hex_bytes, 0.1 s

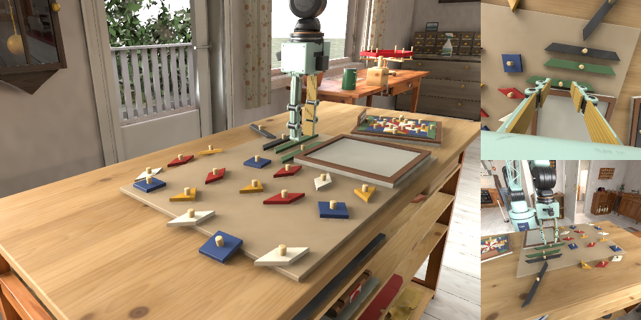R 173 288 1023, 0 100 0, 67 0 74, 56. Camera 1198, -1 35 94, 100 2 0

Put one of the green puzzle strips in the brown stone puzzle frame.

8007FF8407F7803804D74
